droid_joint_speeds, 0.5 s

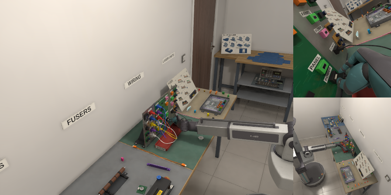R joints 6 81 181 -68 -48 163, 850 -222 921, 89 -23 -39, -29 -95 -12, 0, tips 11 36 122, 17 61 122, 7 33 70, -8 29 64, -17 31 56. Torso joints 601. Base. Camera 428 1258 1964, 34 -81 -47, -93 -35 -6

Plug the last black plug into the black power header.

[0.02, 0.05, 0.004, 0.26, -0.03, -0.20, 0.99, 0.000, 0.000, 0.000, 0.000, 0.000, 0.000, 0.000, 0.000, 0.000, 0.000, 0.000, 0.000, 0.000, 0.000, 0.000, 0.000, 0.000, 0.000, 0.000]
